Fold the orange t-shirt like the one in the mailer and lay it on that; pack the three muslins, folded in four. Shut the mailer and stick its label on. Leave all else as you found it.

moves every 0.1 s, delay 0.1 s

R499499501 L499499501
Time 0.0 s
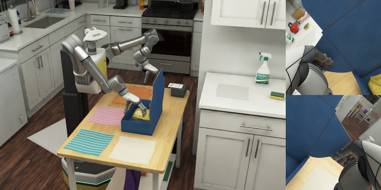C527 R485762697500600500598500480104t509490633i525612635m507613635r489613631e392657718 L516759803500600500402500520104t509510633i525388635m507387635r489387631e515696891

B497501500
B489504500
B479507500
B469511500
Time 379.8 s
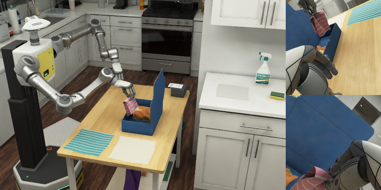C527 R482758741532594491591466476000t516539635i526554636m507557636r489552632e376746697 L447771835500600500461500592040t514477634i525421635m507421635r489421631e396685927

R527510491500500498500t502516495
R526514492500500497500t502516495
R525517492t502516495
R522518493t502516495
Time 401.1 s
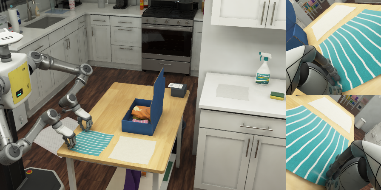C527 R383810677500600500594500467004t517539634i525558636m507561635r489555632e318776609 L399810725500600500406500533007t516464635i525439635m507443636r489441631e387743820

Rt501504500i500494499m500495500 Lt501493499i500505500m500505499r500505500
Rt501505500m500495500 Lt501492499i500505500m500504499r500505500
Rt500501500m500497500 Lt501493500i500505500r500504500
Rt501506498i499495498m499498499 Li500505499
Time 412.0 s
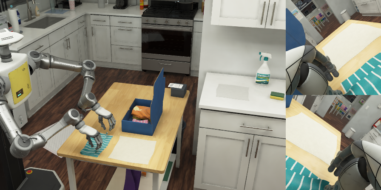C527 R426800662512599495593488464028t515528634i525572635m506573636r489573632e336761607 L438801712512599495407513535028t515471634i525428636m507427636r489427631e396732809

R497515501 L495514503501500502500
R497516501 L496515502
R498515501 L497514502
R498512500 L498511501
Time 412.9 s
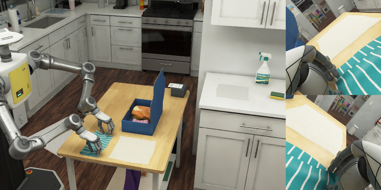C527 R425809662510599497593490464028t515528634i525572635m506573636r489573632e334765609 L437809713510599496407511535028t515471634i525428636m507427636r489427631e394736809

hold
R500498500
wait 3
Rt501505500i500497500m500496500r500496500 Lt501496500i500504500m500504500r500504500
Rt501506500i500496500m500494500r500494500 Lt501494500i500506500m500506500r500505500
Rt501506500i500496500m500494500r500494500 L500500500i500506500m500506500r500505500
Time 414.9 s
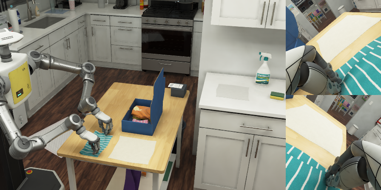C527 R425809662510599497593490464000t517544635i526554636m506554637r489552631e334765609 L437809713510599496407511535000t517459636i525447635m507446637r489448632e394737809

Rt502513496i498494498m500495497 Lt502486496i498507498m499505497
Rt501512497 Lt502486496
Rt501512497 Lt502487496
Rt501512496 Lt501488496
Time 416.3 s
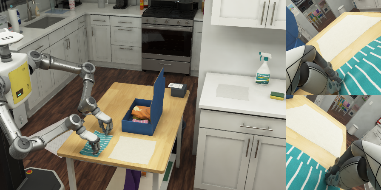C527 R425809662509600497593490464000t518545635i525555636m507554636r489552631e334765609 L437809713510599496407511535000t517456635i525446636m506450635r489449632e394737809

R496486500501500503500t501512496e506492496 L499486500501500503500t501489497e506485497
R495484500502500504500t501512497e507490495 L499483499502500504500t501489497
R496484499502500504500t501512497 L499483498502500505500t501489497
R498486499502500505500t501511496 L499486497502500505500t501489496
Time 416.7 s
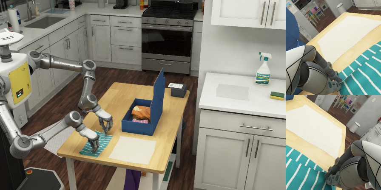C527 R423803662505600499593495464000t518546635i525555636m507554636r489552631e336761607 L437803712505600498407505535000t517456635i525446636m506450635r489449632e397730808

R499491498502500506500t501511496 L501491496502500506500t501489496
R501496497502500507500t501511496 L502496495503500507500t501489496
R503500494502500508500t501512496 L506500494503500507500t501489497
R505503493503500508500t501512496 L510502492503500507500t501489497
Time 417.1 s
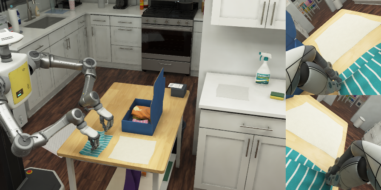C527 R424802660493600502593508464000t518546635i525555636m507553636r489552631e339759607 L439802710494600502407493535000t518455635i526445636m506450635r489449632e399726804

R505504493503500506500t501512496 L511504493502500507500t501489496
R505504495502500504500t501512496 L509504494502500505500t501490497
R503502497501500503500t501512496 L505502497t501490497
Rt501512496 L501500499t501490497
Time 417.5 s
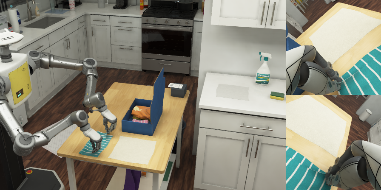C527 R426803658487599505592514465000t518546635i525555636m507553636r489552631e340757607 L442803708487599505407486535000t518455635i526445636m506450635r489449632e401724798

R499499500t501512496 L499499501500500500500t501490497
Rt501512496 L499499501t501490497
Rt501512496 Lt501490497
Rt501512496 Lt501490496
Rt501512496 Lt501490496
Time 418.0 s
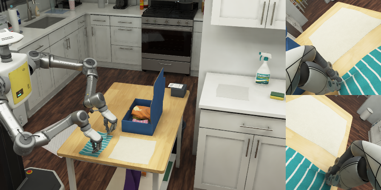C527 R426803658487599505592514465000t518546635i525555636m507553636r489552631e340757607 L442803708487599505407486535000t518455635i526445636m506450635r489449632e401724798

Rt501512496 Lt501490497
Rt501512496 Lt501490497
Rt501512496 Lt501490497
Rt501512496 Lt501490497
Rt501512496 Lt501490497
Rt501512496 Lt501490497
Rt501512496 Lt501490496
Rt501512496 Lt501490496
Rt501512496 Lt501490497
Rt501512496 Lt501490497
Rt501512496 Lt501490497
Rt501512496 Lt501490497
Rt501512496 Lt501490497
Rt501512496 Lt501490497
Rt501512496 Lt501490496
Rt501512496 Lt501490496
Rt501512496 Lt501490497
Rt501512496 Lt501490497
Rt501512496 Lt501490497
Rt501512496 Lt501490497
Rt501512496 Lt501490497
Rt501512496 Lt501490497
Rt501512496 Lt501490496
Rt501512496 Lt501490496
Rt501512496 Lt501490497
Rt501512496 Lt501490497
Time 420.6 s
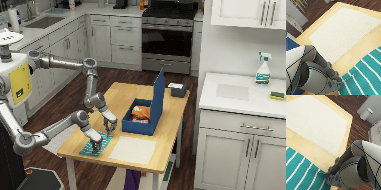C527 R426803658487599505592514465000t518546635i525555636m507553636r489552631e340757607 L442803708487599505407486535000t518455635i526445636m506450635r489449632e401724798

Rt501512496 Lt501490497
Rt501512496 Lt501490497
Rt501512496 Lt501490497
Rt501512496 Lt501490497
Rt501512496 L499500500t501490496
R500502500500500499500t501512496 L501503500t501490496
R501506500499500498500t501512496 L502506499499500499500t501490497
R501508500t501512496 L503507499499500498500t501490497e500504495
R501508500499500499500t501512496 L503507499t501490497
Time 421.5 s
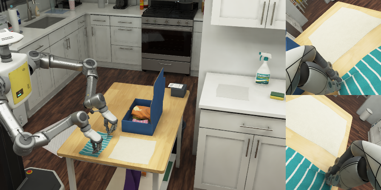C527 R426805658488599504593513464000t518546635i525555636m507553636r489552631e340758607 L443805708488599504407487535000t518455635i526445636m506450635r489449632e401726797

R501507500500500498500t501512496 L503507499499500498500t501490497
R501506500500500498500t501512496 L502507499t501490497
R500503500t501511496 L501504499t501490497
Rt501511496 L500500500500500499500t501490496
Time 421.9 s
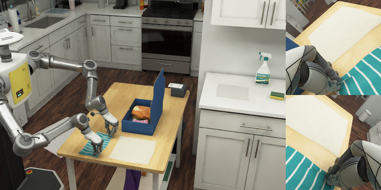C527 R427808658490599504593511464000t518546635i525554636m507553636r489552631e339760608 L445809707490599504407489535000t518455635i526445636m506450635r489449632e400728796

Rt501511496 L499499501t501490496
Rt501512496 Lt501490497
R499499500t501512496 Lt501490497
Rt501511496 Lt501490497
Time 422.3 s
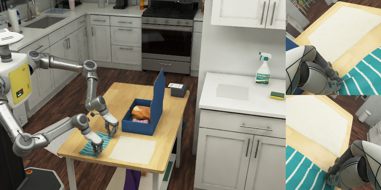C527 R427808658490599504593511464000t518546635i525555636m507553636r489552631e339760608 L445809707490599504407490535000t518455635i526445636m506450635r489449632e400728796

R500500500499500497500t501507498i499497499m499499499r500503501 L501499500499500498500t500494497i499505498m500498500r500497500
R502499499498500495500t499496499i501508501m500508500r500509501 L502499499498500495500t499504499i500495500m501489501r500488501
R503499499497500493500t498488500i501512501m500515500r500513500 L503499499497500493500t498512499i500487500m501484501r500485500
R503499499497500493500t498486499i501514499m500516500 L503500499497500493500t498513500i499484501m500487501r500490499
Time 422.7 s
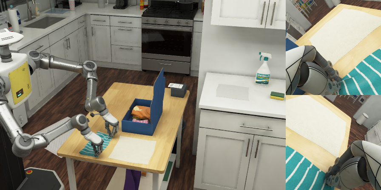C527 R429808657496600501593504464003t517542634i526560637m507561636r489560631e338761608 L446809706496600501407496535003t517459634i526440636m507440635r489438632e400730797

R503500499497500493500i499511500r500509500e498502500 L504500499497500493500t498510500i499489499m500490500r500492499
R503500499497500493500i499505499m500504500r500506500 L504500498497500492500t499504500i499497499r500495500
R503500499497500492500r500504500 L504500498497500492500
R503500499498500493500i500500499m500499500 L503500499497500493500
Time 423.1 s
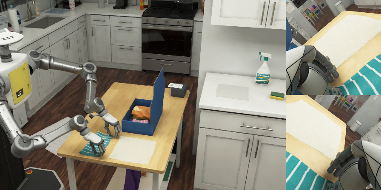C527 R431809656508600497593491464022t515532634i525569636m507570635r489570631e336762608 L449809705508600497407509535022t515469634i525430635m507430635r489430631e398734799

R503500499498500493500 L503500499497500493500
R503500499497500493500 L504499499497500493500
R502500499498500495500 L502500499498500495500
L500500500
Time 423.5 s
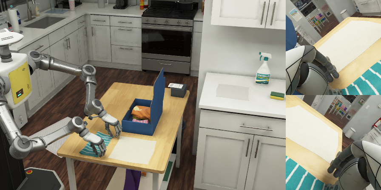C527 R433809656516599494592483465022t515531634i525570636m506569635r489570631e335764608 L451809705516599494408517535022t515469634i525431635m507430635r489430631e396738800

R499499500
hold
hold
R499493500 L499493501500500501500
R500486500501500502500 L500486501501500502500e506486497
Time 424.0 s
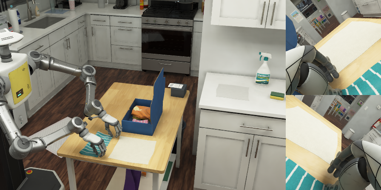C527 R433807656516599494592483465022t515531634i525570636m506569635r489570631e334764608 L451808705515599494408517535022t515469634i525431635m507430635r489430631e396738800

R501481500501500503500 L501481500501500503500
R501480500501500503500 L500481500501500503500
R500481500501500503500e510487497 L500480499501500503500
R500481501501500503500 L500481500502500503500
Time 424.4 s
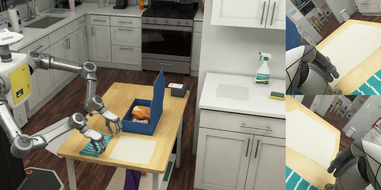C527 R433801655512599496593488464022t515531634i525570636m506569635r489570631e337760606 L451801704512599495407513535022t515469634i525431635m507430635r489430631e399731800

R500486500 L500486500
R500494500
hold
hold
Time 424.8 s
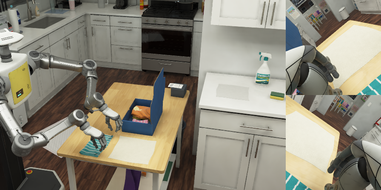C527 R433798655510599496593489464022t515531634i525570636m506569635r489570631e339758606 L451798704510599496407511536022t515469634i525431635m507430635r489430631e400728800

R498497500500497501500t500499501i500502500m500502500r500502500 L498497502500502500500t500501500i500498500m500498500r500498500
R497494500500494501500t499495501i500505500m500506500r500505500 L497493505500503501500t499505500i500495500m500495500r500494500
R496491499500490500500t499492500i500508500m500509500r500508500 L495490508500504501500t499508500i500491500m500492500r500491500
R495490499500487501500t498490500i500510500m500510500r500510500 L493488509500506501500t499509500i500491500m500491500r500491500
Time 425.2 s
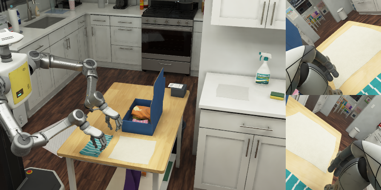C527 R432796655509600497596490472032t515527634i525575636m506575635r489575631e338756603 L450796706509600496408510539032t515473634i525425635m507425635r489424631e399726802

R494490499500485501500t499492500i500508500m500507500r500508500 L493487510500507501500m500494500
R494490500501485501500m500504500 L493486512501508501500r500498500e500483513
R494491500501484502500 L492486512501508501500e499483514
R494491499500484502500 L492486513501508501500e498483515
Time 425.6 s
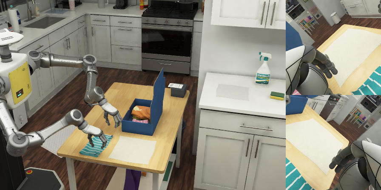C527 R430792655508600499600492494047t513519634i525583636m507582635r489583631e335750597 L447790711508600496413509549043t514479634i525419635m507419635r489419631e399719809

R494492499500484501500 L492487514500507501500e497483516
R493493500501484501500 L492487514500507501500e497485514
R493494501501484502500 L492488514501508502500
R494495500500484502500 L491489514501508502500
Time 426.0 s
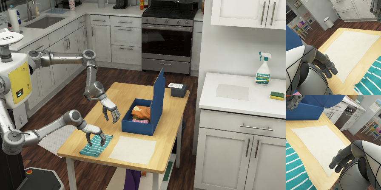C527 R428790655506600501598494518047t513519634i525583636m507583636r489583631e333743591 L444785716506600496419507559044t514479634i525419635m507419635r489419631e397713816

R494497500500484502500 L491490515500508501500
R493497501500484501500 L492490515500508501500
R493498502500484501500 L491490516501508501500
R493499502500484501500 L491490516501509501500
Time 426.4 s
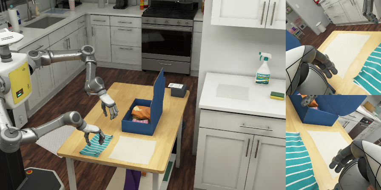C527 R425789655504600501591496541047t513519634i525583636m507583636r489583631e332736588 L441781722504600496427506568044t514479634i525419635m507419635r489419631e394707824

R493500501500484502500 L491491516501510501500
R493500502499484501500 L491491517501510501500
R493502502499484501500 L490491518501509501500
R493502503499484501500e506485499 L490491518501509501500
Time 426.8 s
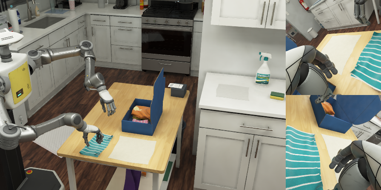C527 R422790656502600500577499564047t513519634i525583636m507583636r489583631e333730586 L436777731503600497438504579044t514479634i525419635m507419635r489419631e391699830

R492503503499485501500e507486500 L490492518501510501500
R492504503499485501500 L490492518501510501500
R492505503500484502500 L490493519501510501500
R492506503500484502500 L490493519501510501500e492475506
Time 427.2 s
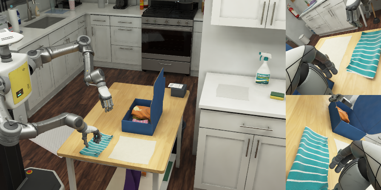C527 R420792657500600499563500578047t513519634i525583636m507583635r489583631e335725586 L433775737502600498449503586044t514479634i525419635m507419635r489419631e386691835

R492507504499484501500 L489493520501510501500e492473504
R491507504499484501500 L489493520501509501500
R492508504499485501500 L490495519501509501500
R493507504499486501500 L490496517501509501500
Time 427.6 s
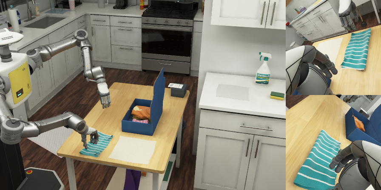C527 R416795659499600498543502590047t513519634i525583636m507583636r489583631e338725588 L429772746501600499462502592044t514479634i525419635m507419635r489419631e382681839

R494506503499489501500 L492496514501507501500
R495504502499492501500 L493497511501505501500
R497503501
R498500501500499500500
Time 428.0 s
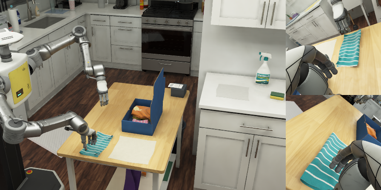C527 R415798660499600497531504595047t513519634i525583636m507583636r489583631e339725589 L427771751500600499469501595044t514479634i525419635m507419635r489419631e379676840

hold
R499499500
R499501500 L498499500
R499507499
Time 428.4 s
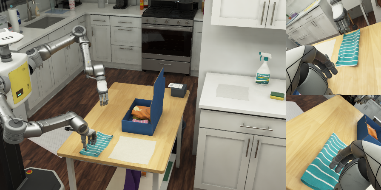C527 R415798660499600497531504595047t513519634i525583636m507583636r489583631e339726589 L427771751500600500469500595044t514479634i525419635m507419635r489419631e379676839

R500515499
R500519499
R499519499
R498519499
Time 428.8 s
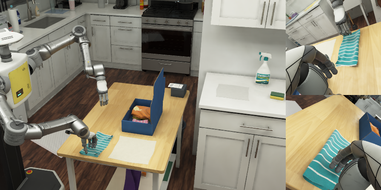C527 R415805659498600497531504595047t513519634i525583636m507583635r489583631e339730591 L427771751500600500469500595044t514479634i525419635m507419635r489419631e379676839

R499517500
R499511500
hold
hold
